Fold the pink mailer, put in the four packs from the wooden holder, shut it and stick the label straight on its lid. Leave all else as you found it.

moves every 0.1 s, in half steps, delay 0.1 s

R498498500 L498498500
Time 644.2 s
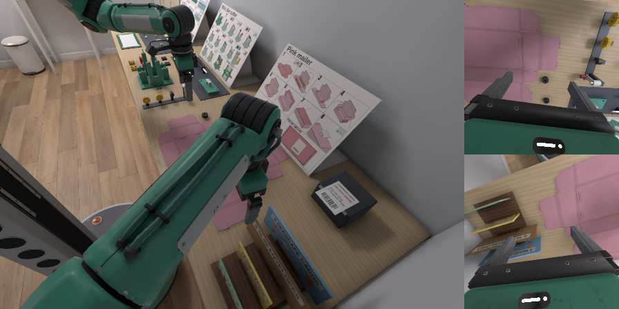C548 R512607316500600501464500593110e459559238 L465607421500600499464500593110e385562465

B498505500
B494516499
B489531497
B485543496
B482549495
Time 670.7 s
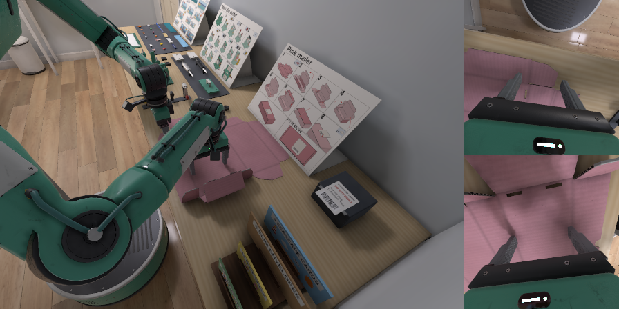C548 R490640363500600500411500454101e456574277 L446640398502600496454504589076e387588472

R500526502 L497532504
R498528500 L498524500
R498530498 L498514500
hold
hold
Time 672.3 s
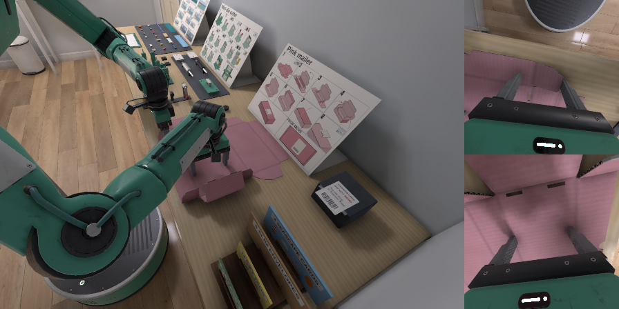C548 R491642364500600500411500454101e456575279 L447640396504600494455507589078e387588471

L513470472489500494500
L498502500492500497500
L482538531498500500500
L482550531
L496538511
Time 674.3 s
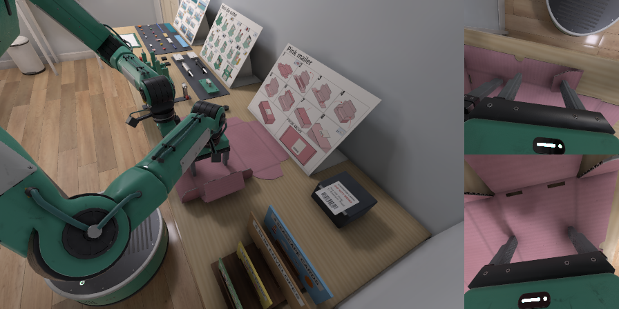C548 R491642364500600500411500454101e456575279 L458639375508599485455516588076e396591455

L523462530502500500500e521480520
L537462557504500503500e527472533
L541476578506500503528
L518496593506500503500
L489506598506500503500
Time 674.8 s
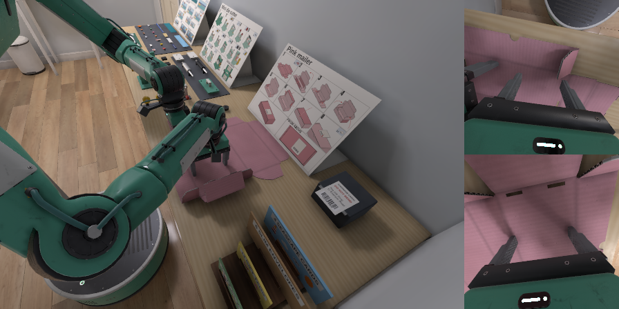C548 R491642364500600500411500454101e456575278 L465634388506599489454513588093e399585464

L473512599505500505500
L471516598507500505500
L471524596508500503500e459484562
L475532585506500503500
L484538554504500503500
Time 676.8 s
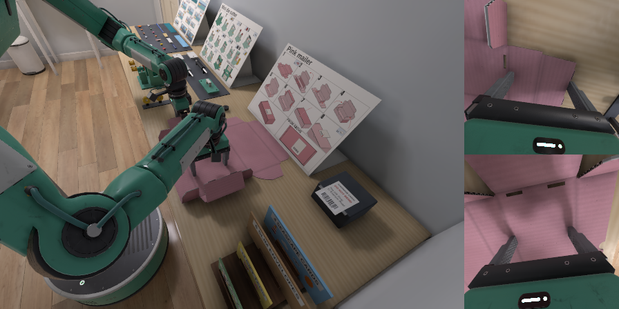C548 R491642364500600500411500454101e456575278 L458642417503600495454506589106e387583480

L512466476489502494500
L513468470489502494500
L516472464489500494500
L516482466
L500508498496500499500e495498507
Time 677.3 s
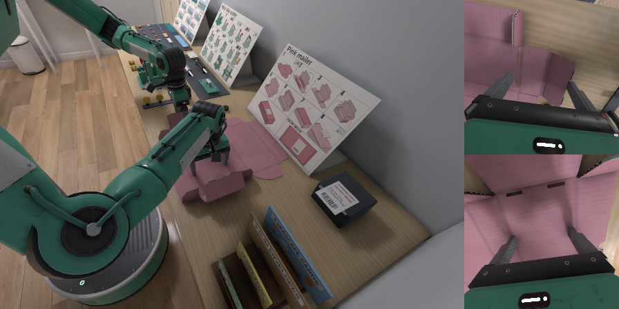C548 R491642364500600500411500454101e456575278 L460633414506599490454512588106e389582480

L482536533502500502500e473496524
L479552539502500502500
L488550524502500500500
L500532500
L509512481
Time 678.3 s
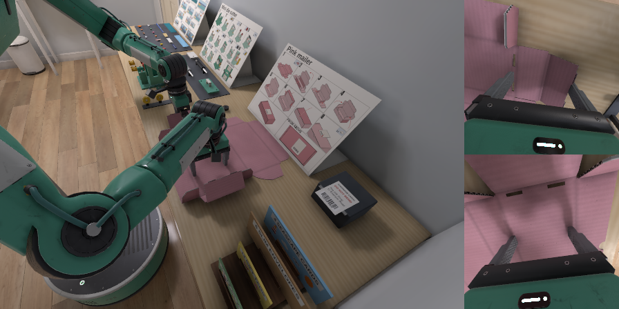C548 R491642364500600500411500454101e456575279 L460638414504600493454508588106e389583479

L524496455491500494500
L521506459489500494500
L518520465489500494500
L518520469489500494500
L516522476490500496497
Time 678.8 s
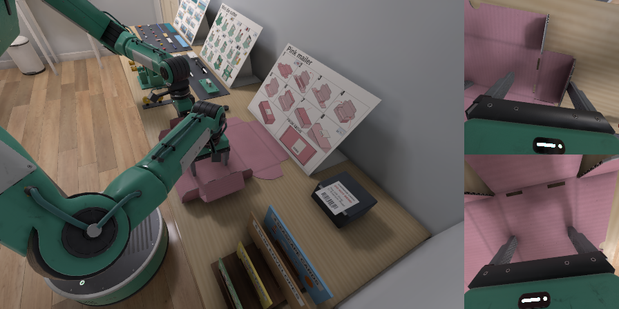C548 R491642364500600500411500454101e456575279 L465637403508599486454516588104e393585472

L510506510498500500500e505494507
L510488546506500503488
L531486568511500506500
L553492568515500509489
L566502554515500507500
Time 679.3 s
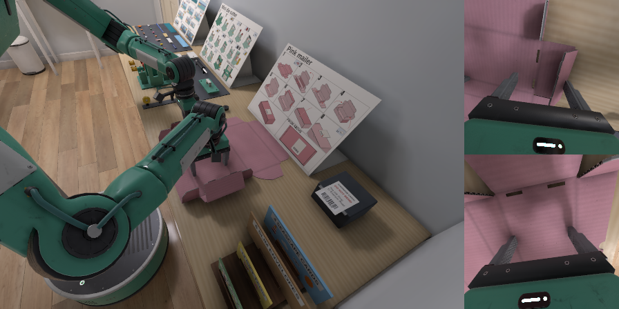C548 R491642364500600500411500454101e456575279 L470638409506599488454514588090e395582474

L565514536511500506497
L546524516
L525530506
L508530501
L502520500
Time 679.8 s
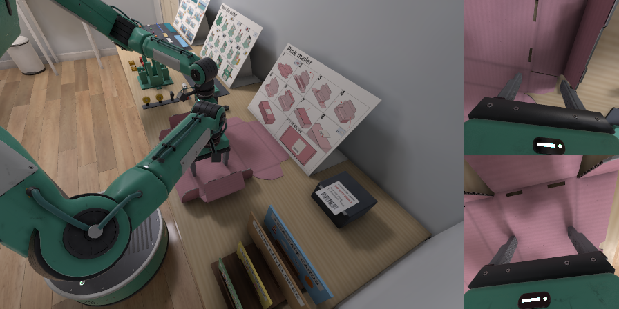C548 R491642364500600500411500454101e456575278 L483643417502600496454505589076e405578469

L500512500
hold
hold
L505508497
L508506491
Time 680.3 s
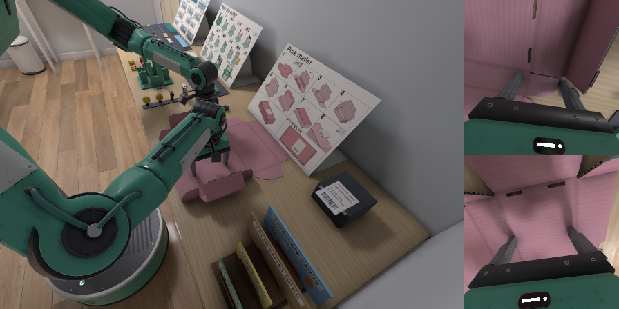C548 R491642364500600500411500454101e456575279 L483645417502600496454504589076e405579468

L510506488498502498500
L511504486
L508502489
L506496491
L506488491496500497500
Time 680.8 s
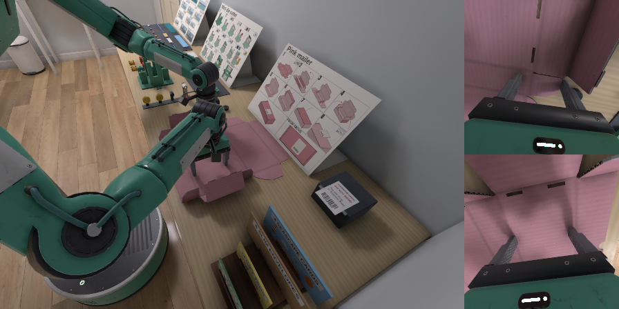C548 R491642364500600500411500454101e456575279 L484645416502600496455504589077e406579466

L506476489493500495500e502492511
L509466483489500494500e500492514
L512460478487502492500
L515462472487502492500
L515470472489502494500
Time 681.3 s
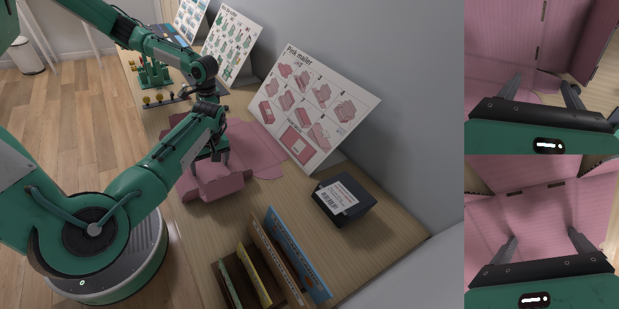C548 R491642364500600500411500454101e456575278 L485638415504600492454509588078e406577469

L500506500494502497500
L484540532500502500500
L485552530
L494538511
L504518490494500497500
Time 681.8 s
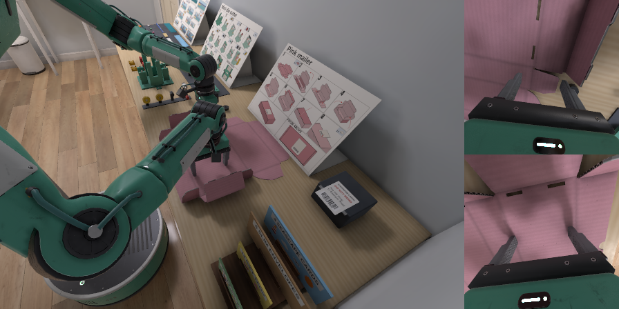C548 R491642364500600500411500455101e456575278 L484642417505599489455512589076e402579471

L509498481492500497500
L512478480494500497500
R496530497 L511464482494500497500
L515458472
L519462461
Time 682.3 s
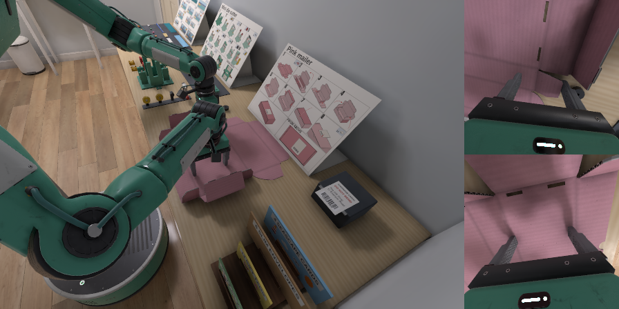C548 R491642364500600500411500455101e456575278 L485639414507599485455517588076e403579470

L525470450502500500500
L530482446504500501500e542486459
L530500446e539488454
L527516450e531496453
L521528459
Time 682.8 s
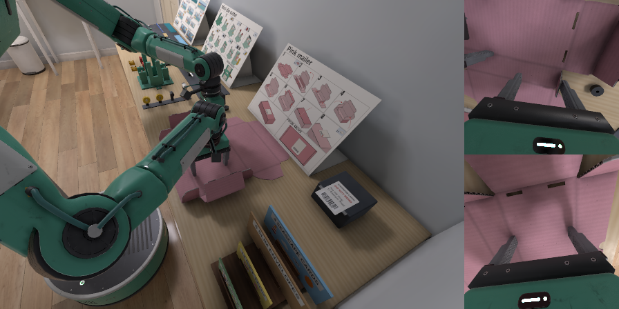C548 R491642364500600500411500455101e456575279 L492633401507599486455516588076e412576461

L515536470498500500500
L509536483496500497500
L505528493
L502500500
L503472505500504500500
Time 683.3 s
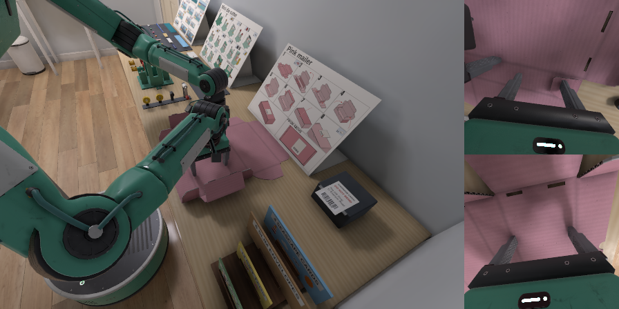C548 R491642364500600501411500455101e456575278 L495641394508599485456517588076e414578453

L514460515502530498500
R496528497 L526458527506560499460
R496508497 L530466538508578499460
R493488503502498500463 L527474543511586498460
R476478532509500506500 L513482551511588496460e526454525
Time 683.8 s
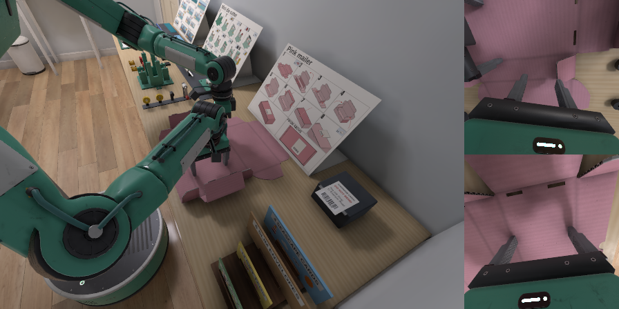C548 R491642364500600500411500454101e456575278 L500633399504599486492514599044e420570456

R458474566517500509500 L498486557511590496474
R449488582519500509500 L489492561511590498500
R456504580519500509500 L488502559511588498500
R473518548 L486518546511582498500
R491524517 L482534533509572497500
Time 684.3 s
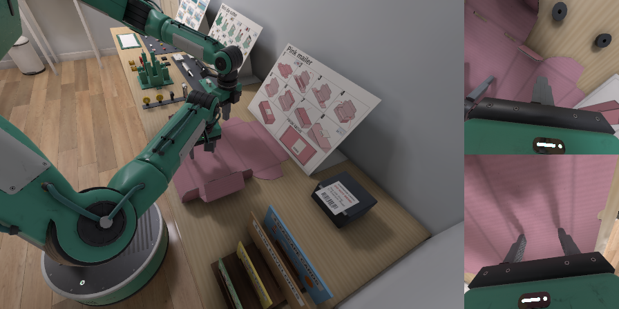C548 R482640380493599514411500454064e455579284 L501630414499600496568504573000e423561465

R498528502502500500500 L483532517504544499500
R496530497 L486524510502516500500
R496532497 L493516505
hold
R496532497
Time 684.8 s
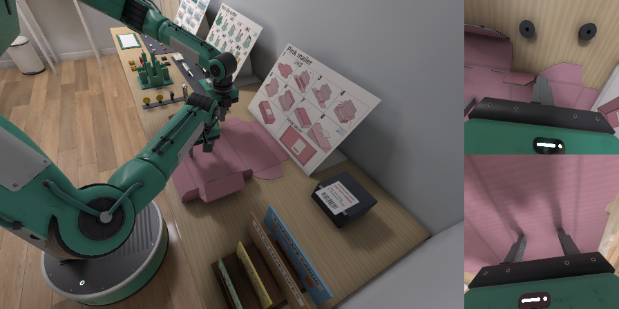C548 R482642382492598516411501454063e454580286 L497637419500600500589500545000e421562467

hold
L500500500
hold
L502500500
L502502500
hold
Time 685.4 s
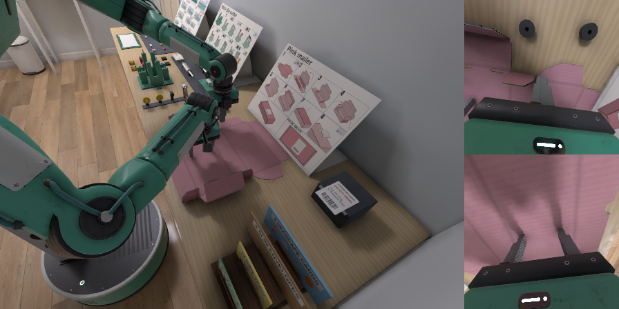C548 R482642382492598516411500454063e454581286 L498637418500600500589500545000e421562467

hold
hold
L498514502
L496526501
L492522499e498504500
L490506496500500498500
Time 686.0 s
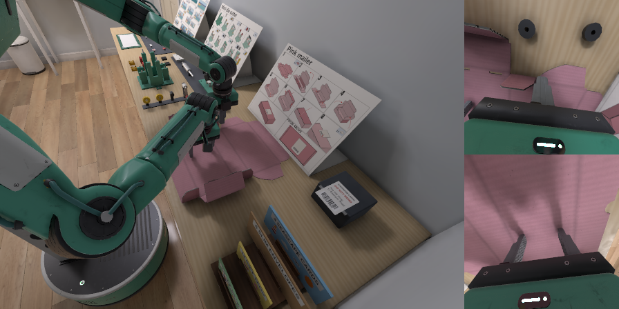C548 R482642382492598516411500454063e454581286 L497641418500600500589501545000e421563466

L490492496
L490488496
L487482494502500500500
L485478493502500498500
L480472488503500492500
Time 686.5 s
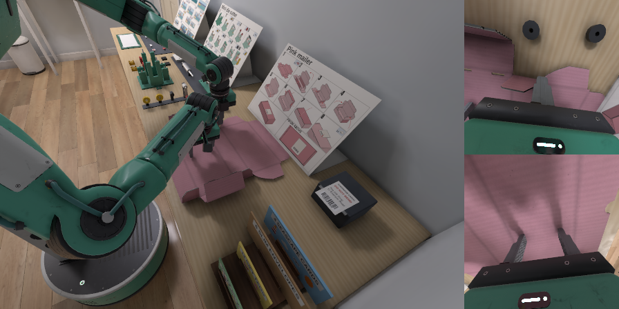C548 R482642382492598516411500454063e454581286 L495639418502600501589498546000e420563469

L474470485507500485500
L469474482512502478500
L461478481514502476500
L454484476515502474500
L452492475515500472500
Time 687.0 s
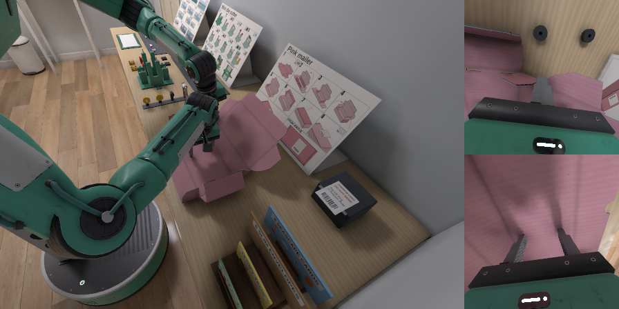C548 R482642382492598516411500454063e454581286 L490632415520597510587478545000e416563475

L452504473512500476500
L455514476509502481500
L465520480504502490500
L474518485
L479502490
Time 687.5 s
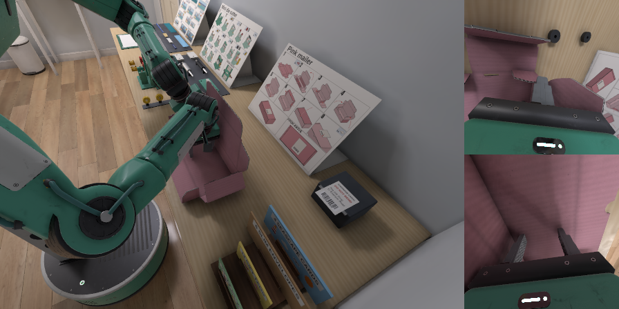C548 R482642382492598516411500454063e454581286 L479630409541589521579455541000e411567477

L474486487
L461476479494500513500e503492505
L440476469488500522540
L422482460487500528540
L412490456487500528540
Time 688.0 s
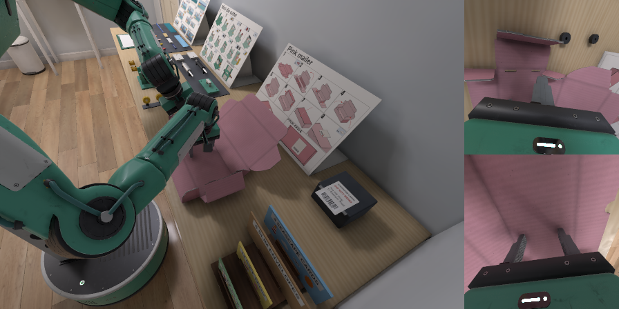C548 R482642382492598516411500454063e454581286 L470626405533593516583463543006e411566478

L420510458491500519540
L433534466497500508540
L463548481500500502540
L489546494500500500524
L502528500
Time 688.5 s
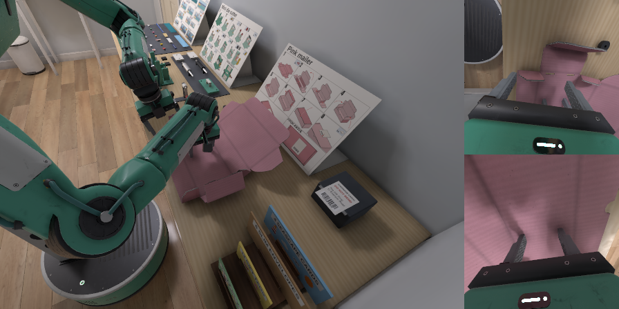C548 R482642382492598516411500454063e454581286 L451631395520597510587477544106e406573475

hold
hold
L500500502
L502504502
L508516503
L513526506
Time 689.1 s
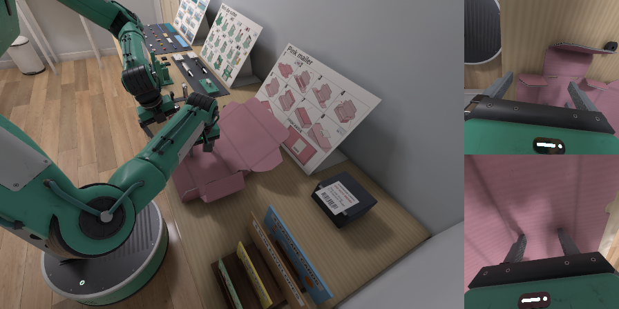C548 R482642382492598516411500454063e454581286 L452635395520597510587477544109e405575475

L515520509
L513506508
L511492506
L513484506e511486506
L517478509
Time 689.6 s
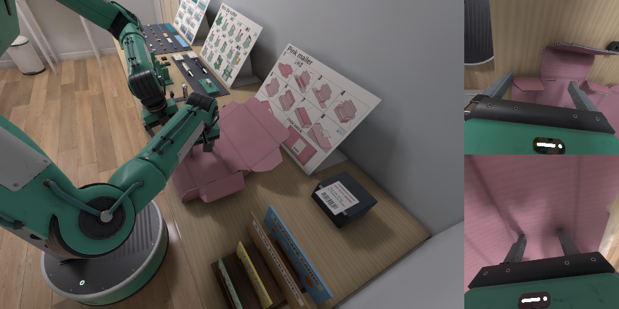C548 R482642382492598516411500454063e454581286 L454638396520598510587478544110e405575475

L522476512
L528474515
L535472520
L543474524
L548482527
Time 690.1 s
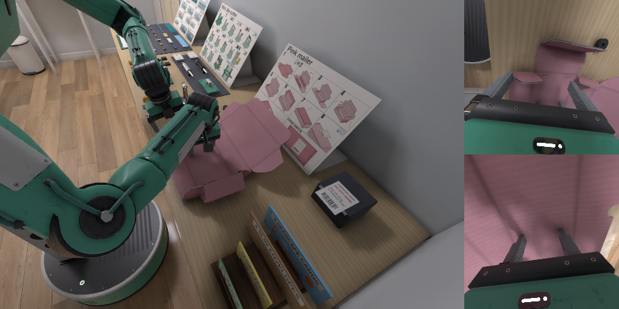C548 R482642382493598516411501455063e454581287 L458631398518598509587480544110e408571476

L554492530
L553502532503498494500
L548514529
L540522525
L524522516
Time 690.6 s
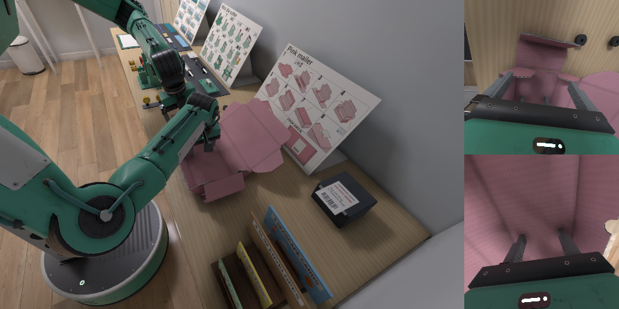C548 R482642382493598516410501455063e454581287 L469627403517598508587481545109e411566478

L508520510
hold
hold
L510528510499502506500
L520536514493506515494
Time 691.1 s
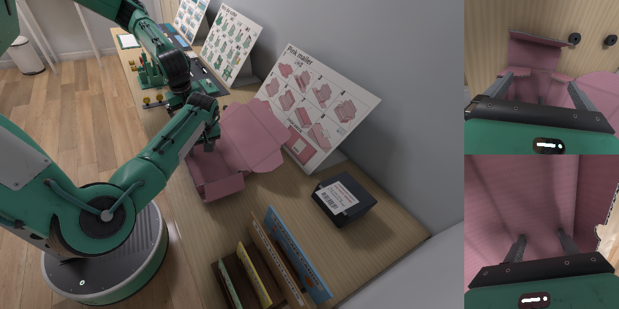C548 R482642382493598516410501455063e454581287 L472627405517598508587481545109e412566478

L512532510496504510500
L495522503502502498487
L482520497
L481522495502500502488
L479524494501500506500
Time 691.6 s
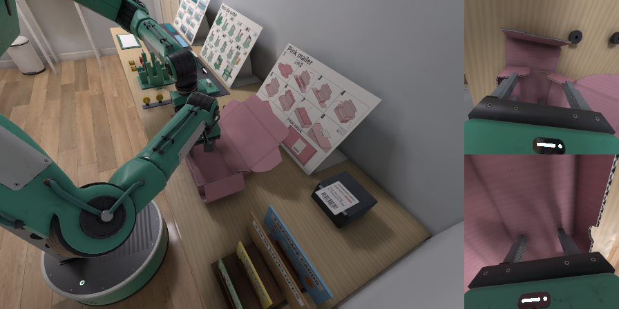C548 R482642382493598516411501455063e454581287 L474629406511599504589488543091e412566477

L481526493499502508488
L481528493496502510500
L485526495496500510491
L485528495494500511500
L487526496494500513492
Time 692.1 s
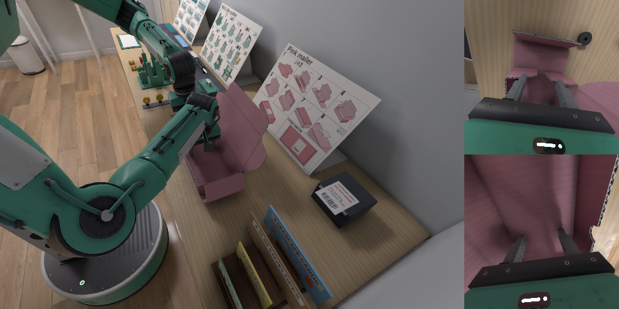C548 R482642382493598516411501455063e454581287 L470630404505600502590494543057e412567476

L487528496493498517500
L489526496493498517497
L492526499496500511500
L494524499497500506500
hold
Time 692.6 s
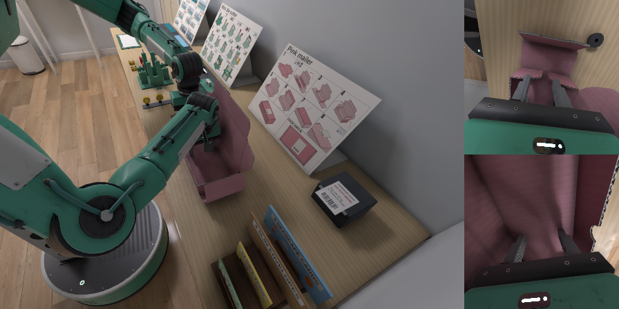C548 R482642382493598516411501455063e454581287 L469631403493600497590507543043e412567475

hold
R493506493 L496524501499500506500
R495476491 L496526501496500510493
R500442490 L496526501496500511500e501502492
R504416489502504500500 L494526501496500511500e503502492
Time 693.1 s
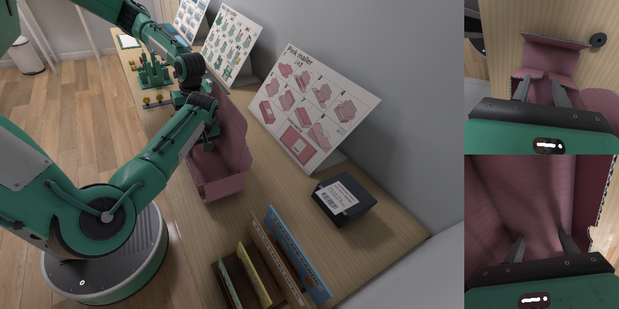C548 R482640381492598515411500455064e454580285 L468632403489599494590512543039e413568474

R508414479502534502500
R510422467503568507500 L496522501
R515434452505586507500
R519444440505592507540
R526456432505592509540
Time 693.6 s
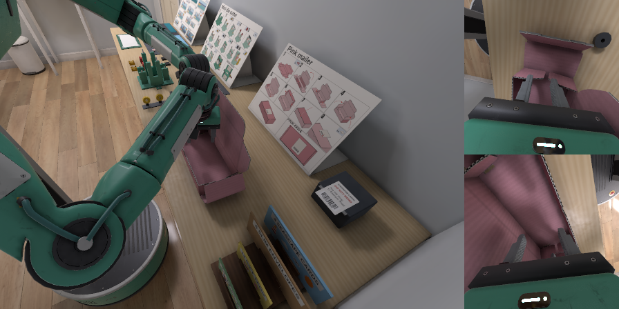C548 R484619374497598521400498495064e454577276 L468632403485599492589517542035e414567474

R535468429505592509540
R545480429505592509500
R553490432505592507500
R557504439503580507500
R558518445503564505500
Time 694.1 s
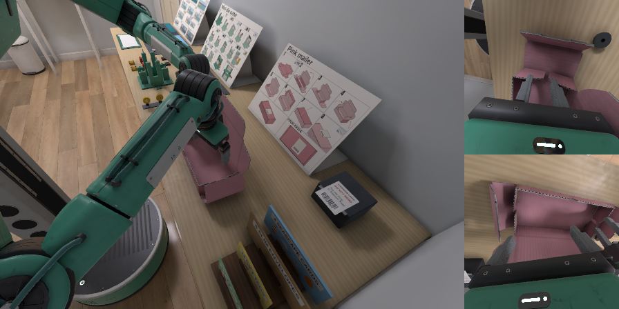C548 R494611355509597524432489572110e445577263 L468632402485599493589517542035e414567474

R552540460502538502500
R541564475
R528578493
R516580503
R507566507
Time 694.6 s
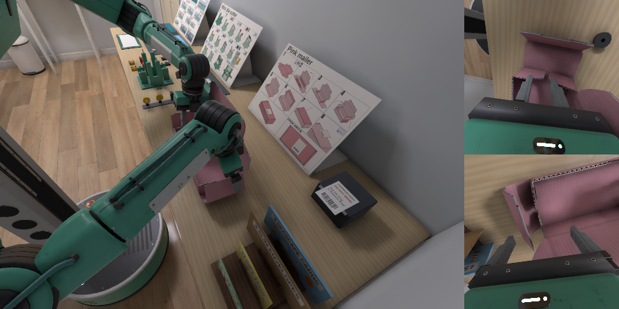C548 R507624346513597522457486589110e441580262 L468632402485599493589517542035e414567474

R503546509500500498500
R495514519510502492500
R487486530521504485500
R484470532532506481500
R485464530542508481500
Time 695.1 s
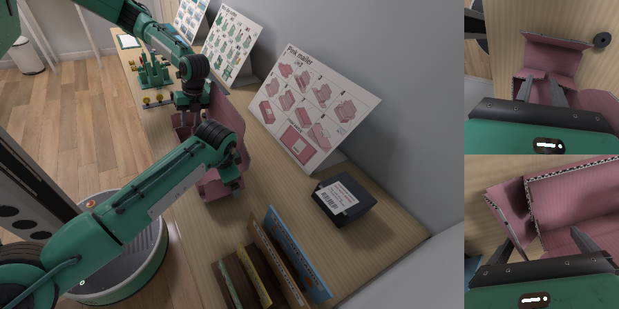C548 R507632350519594528458482589110e436583263 L468632402485599493589517542034e414567474

R488464524549512486500
R491466517554512491500
R497470508557512498500
R500474498558514504488
R506486487553512509500
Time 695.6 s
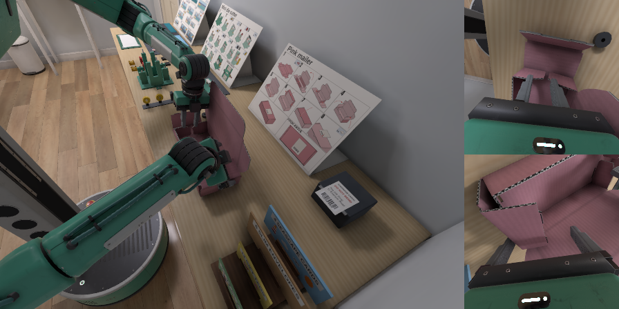C548 R504623355532570563463448577110e421586254 L468632402485599493589517542034e414567474

R510498479545508512475
R512508480527504509500
R509516485508502501479
R503518492486502489500
R500516500471504481491
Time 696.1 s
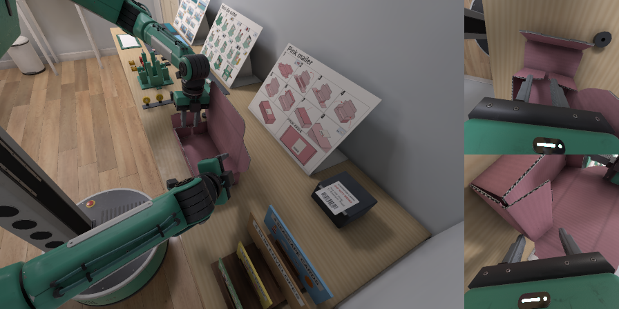C548 R507623350533549580472424558058e414585251 L468632402485599493589517542034e414567474

R497516506460506473500
R496514510453506467500e466540545
R496516510447506464497e446562574
R494522509441504463500e447560582
R496526510445504466496e461546572
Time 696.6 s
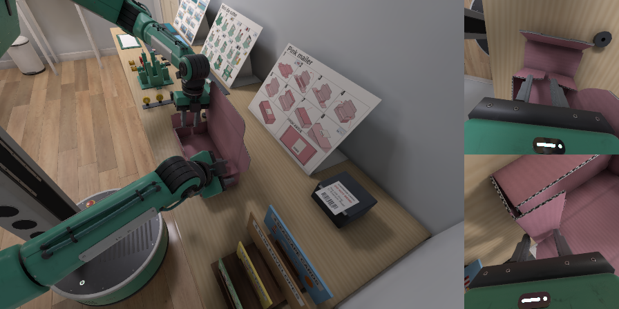C548 R506627350552564557460459582046e408592258 L468632402485599493589517542034e414567474

R499532506454502472500
R500532498469502480490
R501530492487502492500
R501528492504500503478
R506516491511500508500
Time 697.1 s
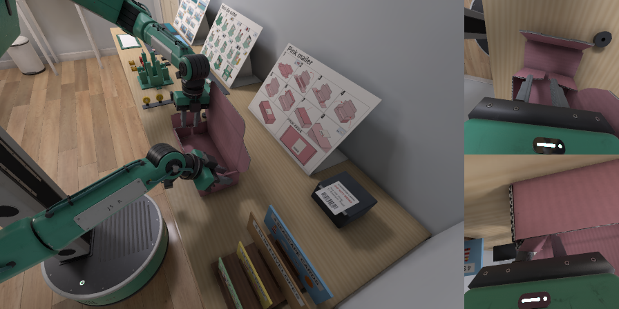C548 R506635350567566533457499590032e400599270 L468632402485599493589517542034e414567473

R501514496507500505490
R501514496494500499491
R500512498486500498492
R500510500490500498493
R500510500496500501494
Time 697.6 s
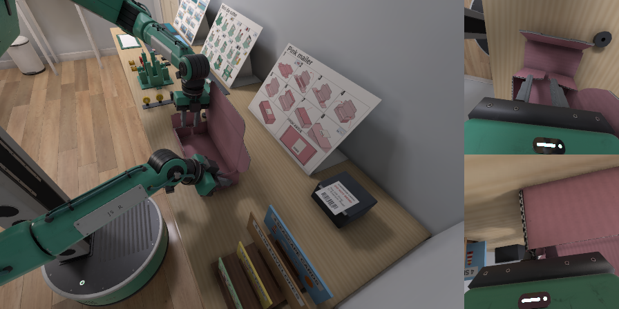C548 R507636348568566533457499590012e401599269 L468632402485599493589517542034e414567473

R500510500498500502494
R500510502498502502495
hold
R500508502
hold
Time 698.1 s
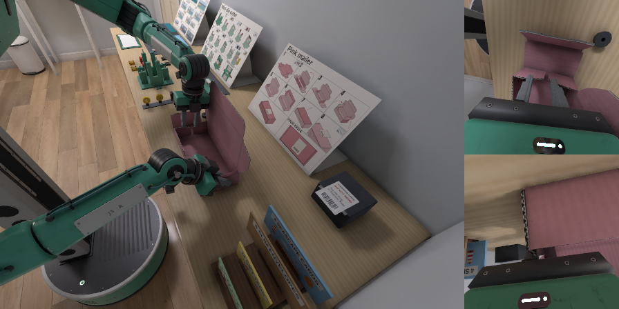C548 R507636348568566533457500590010e401599269 L468632402485599493589517542034e414567473

hold
hold
hold
hold
hold
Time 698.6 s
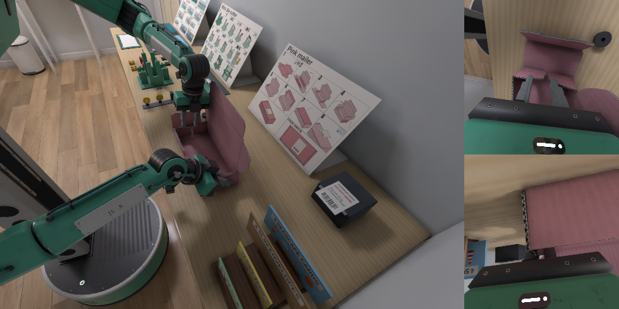C548 R508636348568566532457500590009e401599269 L468632402485599493589517542034e414567473

R498514502500500502507
R498522502
R498530502
R498534502
R498538502
